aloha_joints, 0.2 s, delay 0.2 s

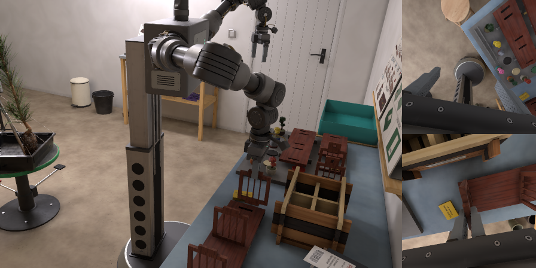R joints 102 55 -124 117 -65 -4 -20, 430 -383 173, 0 0 -100, -19 -98 0, 9. L joints 149 55 -126 136 -78 33 -166, 359 360 424, 0 0 -100, 50 -87 0, 110. Torso joints 889. Base. Camera 447 -1364 732, -19 90 -40, 97 23 4
[2.603, 0.956, -2.191, 2.375, -1.368, 0.570, -2.893, 1.00, 1.787, 0.959, -2.168, 2.045, -1.142, -0.073, -0.349, 0.09, 0.889, 0.000, 0.000, 0.000]

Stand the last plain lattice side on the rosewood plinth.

[2.604, 0.956, -2.191, 2.376, -1.368, 0.571, -2.892, 1.00, 1.748, 0.973, -2.176, 2.085, -1.117, -0.136, -0.330, 0.00, 0.889, 0.000, 0.000, 0.000]
